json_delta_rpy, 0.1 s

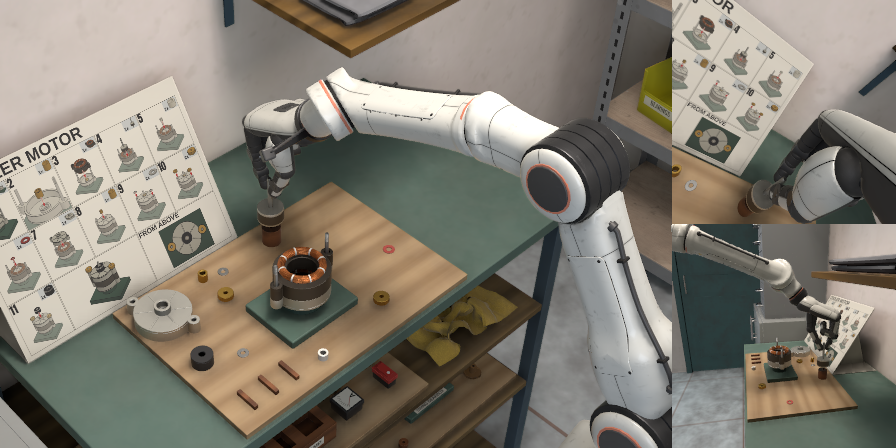R 789 -100 142, 9 -3 -100, 96 -25 10, 0, tips 21 53 176, 24 76 178, 9 63 90, -14 60 80, -31 59 72. Camera -165 944 1325, 46 -59 -67, -78 -63 2

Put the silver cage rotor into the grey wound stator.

{"arm": {"position": {"x": -1.0, "y": 1.2, "z": 13.0}}}
